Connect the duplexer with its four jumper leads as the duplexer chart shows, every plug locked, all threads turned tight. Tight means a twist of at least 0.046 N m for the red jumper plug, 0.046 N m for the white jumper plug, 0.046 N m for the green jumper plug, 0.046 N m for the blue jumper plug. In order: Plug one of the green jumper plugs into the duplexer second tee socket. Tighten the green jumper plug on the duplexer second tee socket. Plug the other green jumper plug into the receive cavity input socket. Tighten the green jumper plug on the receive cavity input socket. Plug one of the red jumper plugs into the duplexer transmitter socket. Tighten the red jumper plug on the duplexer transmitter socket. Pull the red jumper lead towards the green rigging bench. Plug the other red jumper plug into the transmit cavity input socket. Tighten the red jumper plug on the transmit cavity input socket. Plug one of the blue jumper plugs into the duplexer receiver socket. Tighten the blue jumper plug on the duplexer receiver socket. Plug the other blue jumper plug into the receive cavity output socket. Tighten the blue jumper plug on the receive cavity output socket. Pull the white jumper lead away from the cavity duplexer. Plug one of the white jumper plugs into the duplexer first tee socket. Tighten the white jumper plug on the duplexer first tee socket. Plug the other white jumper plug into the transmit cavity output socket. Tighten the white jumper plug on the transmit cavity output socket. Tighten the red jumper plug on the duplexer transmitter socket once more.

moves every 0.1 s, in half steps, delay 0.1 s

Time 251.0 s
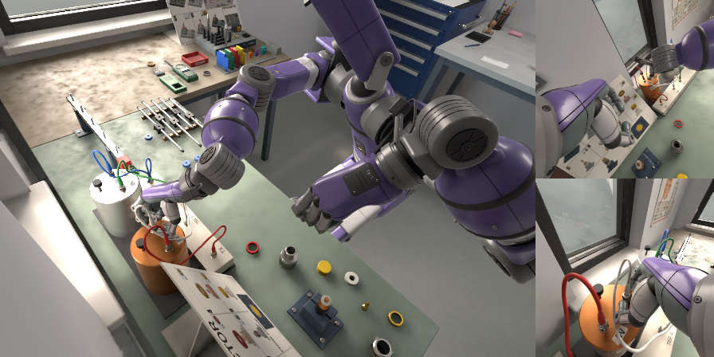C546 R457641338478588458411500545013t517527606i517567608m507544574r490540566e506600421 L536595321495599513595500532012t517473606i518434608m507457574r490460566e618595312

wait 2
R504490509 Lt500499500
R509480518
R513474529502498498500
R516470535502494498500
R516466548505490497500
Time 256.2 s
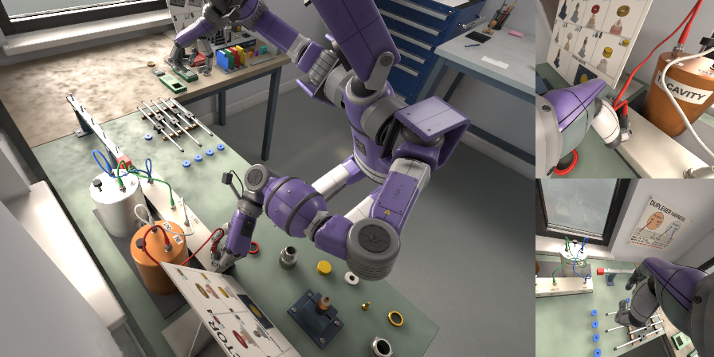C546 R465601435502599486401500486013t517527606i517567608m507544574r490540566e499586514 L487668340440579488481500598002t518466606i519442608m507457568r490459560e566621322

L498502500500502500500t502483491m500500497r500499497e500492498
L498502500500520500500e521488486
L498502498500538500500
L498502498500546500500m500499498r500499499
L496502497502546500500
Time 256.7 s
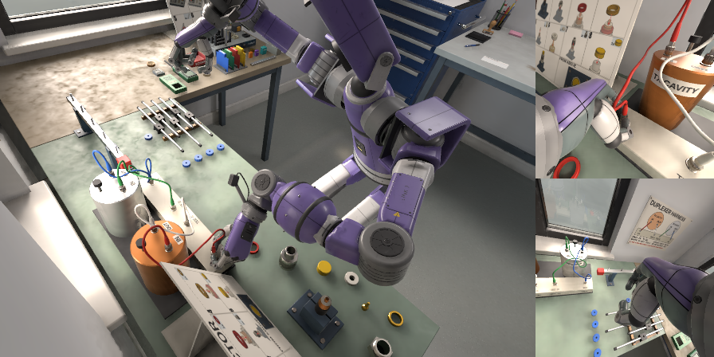C546 R465601435502599486401500486013t517527606i517567608m507544574r490540566e499586514 L487668340439579499499500600002t519466606i519442608m507456564r490458556e571619319

L496502499502546500500e555484478
L496502499500544500500
L496502501500528500500
hold
hold
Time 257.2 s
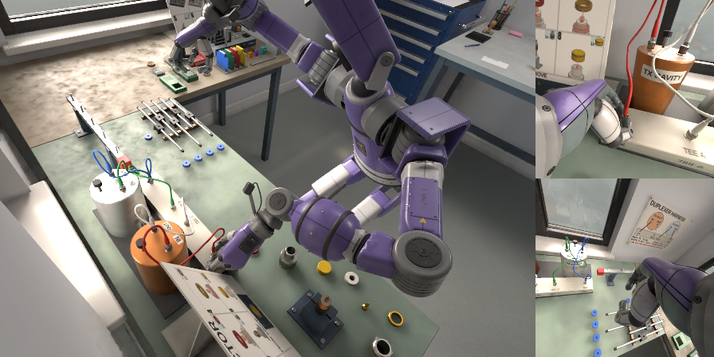C546 R465601435502599486401500486013t517527606i517567608m507544574r490540566e499586514 L488668340442579519532500595002t521466607i519443607m507455563r490457556e584616314

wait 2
L497500504t499486492i502513493
Lt500495498i501505498
Lt500501500i499500500
Lt500502500i499499500
L500500502t500502500i499498500
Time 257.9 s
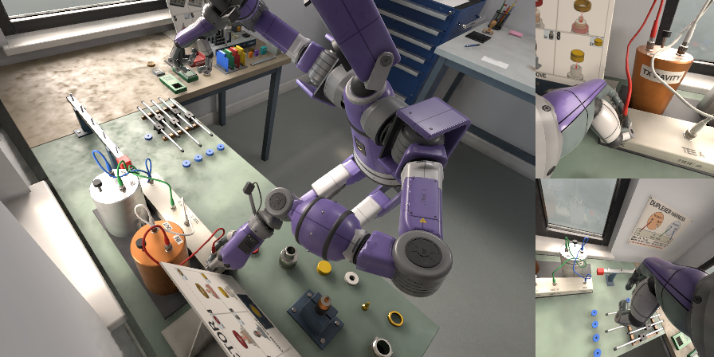C546 R465601435502599486401500486013t517527606i517567608m507544574r490540566e499586514 L487668340442579519532500595004t521467607i519442608m507455563r490457556e584616314

Lt500503500i500498500
Lt499505500i498494500m500500502r500501502
Lt498504500i498492500m500501506r500501505
Li499494500m500502507r500501505
Lt498500499i500498500m500501507r500501506
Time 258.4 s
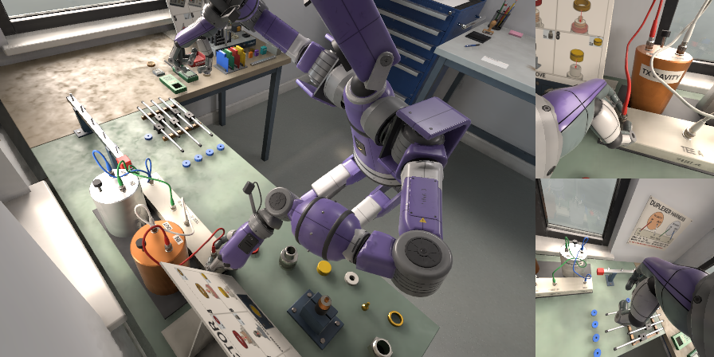C546 R465601435502599486401500486013t517527606i517567608m507544574r490540566e499586514 L487668341442579520532500595012t520473607i517434608m507456567r490458559e584616314

L502498498500490500500m500500505r500501505
L504498499500480500500m500499504r500501505
L512496502500476500500t499500500
L520490504500474500500
L529484505500476498500e487492504
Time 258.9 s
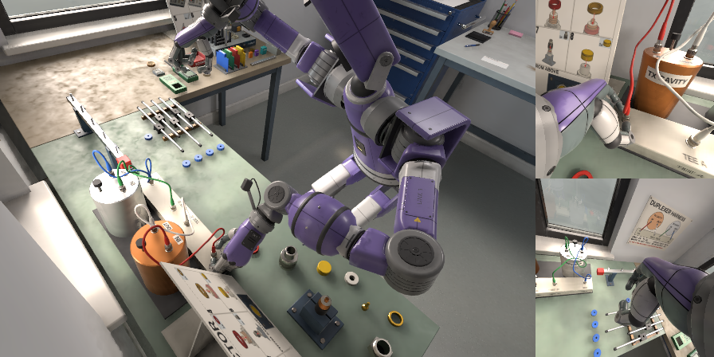C546 R465602435502599486401500486013t517527606i517567608m507544574r490540566e499586514 L489667340439579511518500598012t518472606i518433608m507456574r490460566e582617315

L539478509499482496500e496486499
L545470510499492494500e511482494
L551460511499504492500e528478491
L555446510498514487500e548468484
L561438509499522486500e562462485
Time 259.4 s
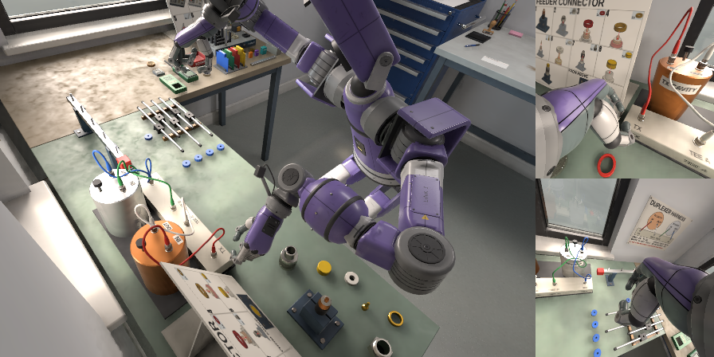C546 R465601435502599486401500486013t517527606i517567608m507544574r490540566e499586514 L503657343444583507512500599012t517472606i518433608m507456574r490460566e586611313

L562432505497530483500e576456486
L563424500497534481500e587454490
L561416491495536481500
L558410484493538482500
L555408478493538482500
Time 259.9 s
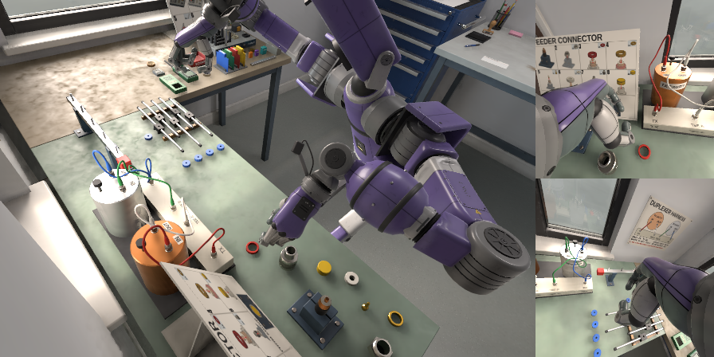C546 R465601435502599486401500486013t517527606i517567608m507544574r490540566e499585514 L521636342462591517542500591012t517472606i518434608m507456574r490460566e609601310

L554404473491540482500
L550404473491540484500
L546414474490536486500
L537430476492528488500
L525452484493520493500
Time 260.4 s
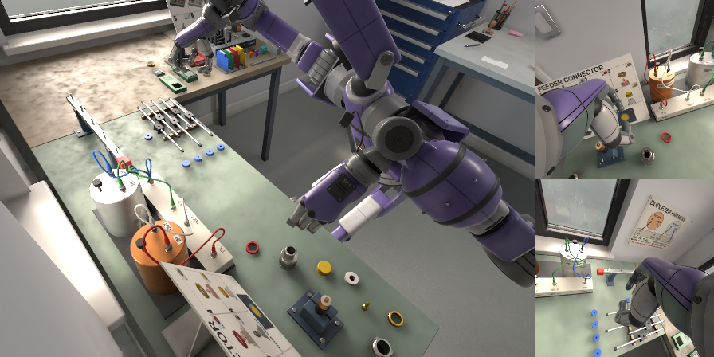C546 R465601435502599486401500486013t517527606i517567608m507544574r490540566e499585514 L534612335481596519570500572012t517472606i518434608m507456574r490460566e622598312

L514474492497510495500
L503492496498502498500
hold
hold
hold
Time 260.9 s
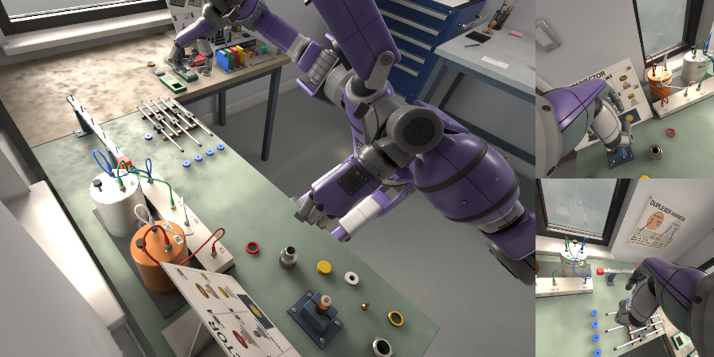C546 R465601435502599486401500486013t517527606i517567608m507544574r490540566e499585514 L536609333484597517573500569012t517472606i518434608m507456574r490460566e623597313

hold
hold
hold
hold
hold
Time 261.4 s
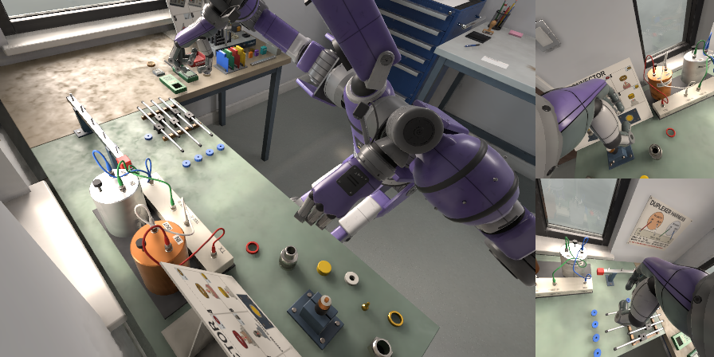C546 R465601435502599486401500486013t517527606i517567608m507544574r490540566e499585514 L536609333484597517573500569012t517472606i518434608m507456574r490460566e623597313

hold
hold
hold
hold
hold
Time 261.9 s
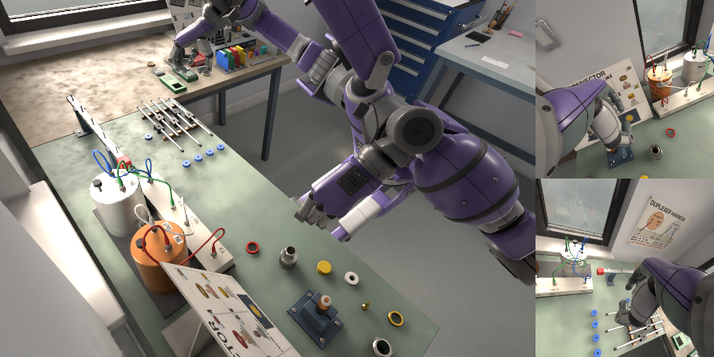C546 R465601435502599486401500486013t517527606i517567608m507544574r490540566e499585514 L536609333484597517573500569012t517472606i518434608m507456574r490460566e623597313

done
